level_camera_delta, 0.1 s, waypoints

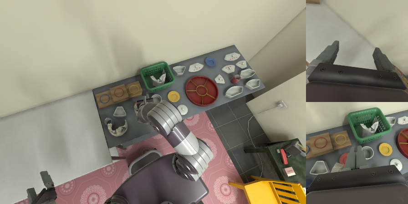R -5 844 358, 3 65 76, 97 -21 14, 6. L -518 806 -111, -68 29 68, 60 -31 73, 94. Base. Camera 1092, 4 93 36, 100 -4 0

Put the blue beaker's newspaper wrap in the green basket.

R520490570501502502494 L500500501500500500500 B500500500
